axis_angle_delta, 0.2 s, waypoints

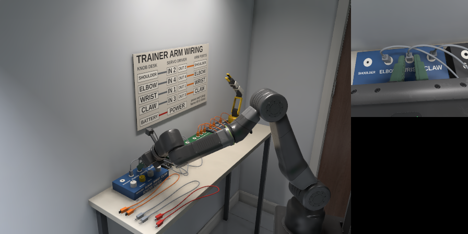R 720 172 884, 68 -22 -70, -31 -95 -1, 17. Base. Camera 247 1079 1463, 32 -89 -34, -94 -33 -1

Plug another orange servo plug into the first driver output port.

position: -1.5 0.8 1.7; rotation: 0.69 0.35 -0.63 3.2
base: 0.0 0.0 0.0
